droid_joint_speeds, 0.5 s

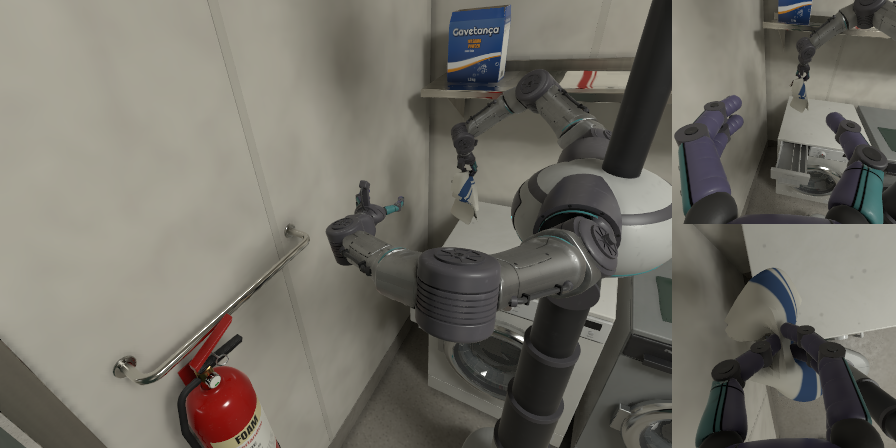R joints 128 50 14 88 -87 -60 -146, 337 -432 1242, -3 -45 -89, -99 11 -2, 0, tips 0 -6 95, 8 3 97, -8 7 94. L joints 135 65 37 105 20 -51 -16, 345 140 1450, 16 -98 -9, -99 -16 -3, 58, tips 0 36 96, 8 -34 97, -8 -34 97. Torso joints 666. Camera 38 680 1803, 53 -65 -54, -82 -56 -13

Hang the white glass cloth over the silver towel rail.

[0.14, -0.26, 0.24, 0.63, -0.19, 0.13, 0.76, 1.00, 0.000, 0.000, 0.000, 0.000, 0.000, 0.000, 0.000, 0.000, 0.000, -0.46, -0.08, 0.11, 0.01, 0.15, 0.23, -0.47, 0.42, 0.000, 0.003, 0.000, 0.000, -0.002, 0.000, 0.000, -0.002, 0.000, 0.002]
